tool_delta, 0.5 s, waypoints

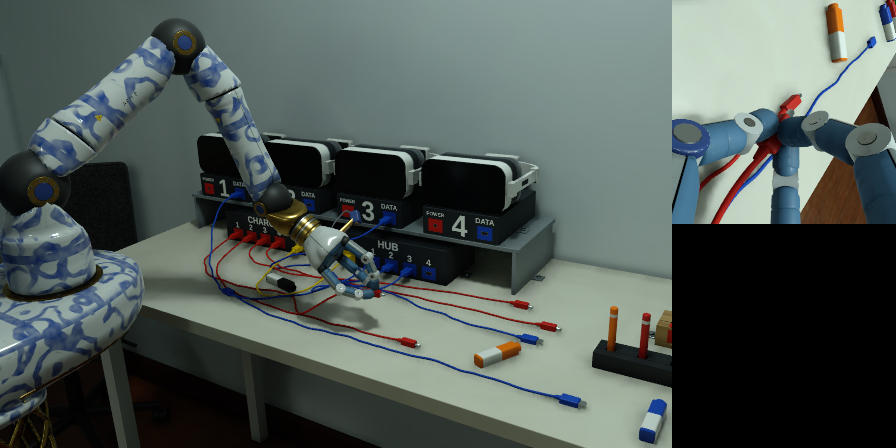R 34 529 1158, 71 58 -39, -16 -41 -90, 4, tips 0 -13 145, 4 2 141, -10 8 145. Base. Camera 612, -2 33 94, 100 6 0

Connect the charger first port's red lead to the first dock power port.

R459473396499500500496t500511494i495498497m512486491 B500500500
